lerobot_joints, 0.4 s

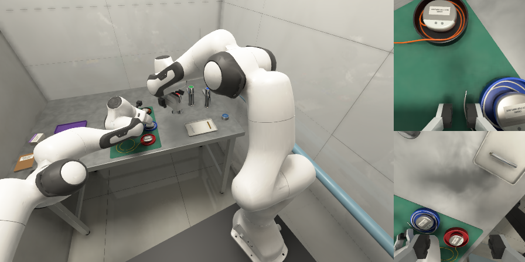R joints -4 26 13 101 -7 53 -95, 708 -266 148, 0 0 -100, -95 -31 0, 69. L joints 18 81 32 38 -37 34 -180, 823 -101 32, 43 -33 -84, -64 -77 -3, 16. Camera -90 -38 719, 66 -33 -67, -45 -89 0
{"right_j1.pos": -3.5, "right_j2.pos": 26.3, "right_j3.pos": 13.3, "right_j4.pos": 101.2, "right_j5.pos": -7.1, "right_j6.pos": 53.5, "right_j7.pos": -95.1, "right_grip.pos": 87, "left_j1.pos": 18.1, "left_j2.pos": 81.4, "left_j3.pos": 32.1, "left_j4.pos": 38.1, "left_j5.pos": -36.9, "left_j6.pos": 33.6, "left_j7.pos": -179.9, "left_grip.pos": 20}

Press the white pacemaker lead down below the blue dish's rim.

{"right_j1.pos": -3.5, "right_j2.pos": 26.3, "right_j3.pos": 13.3, "right_j4.pos": 101.3, "right_j5.pos": -7.2, "right_j6.pos": 53.5, "right_j7.pos": -95.1, "right_grip.pos": 87, "left_j1.pos": 16.5, "left_j2.pos": 79.1, "left_j3.pos": 32.9, "left_j4.pos": 41.8, "left_j5.pos": -36.8, "left_j6.pos": 33.4, "left_j7.pos": -180.2, "left_grip.pos": 20}
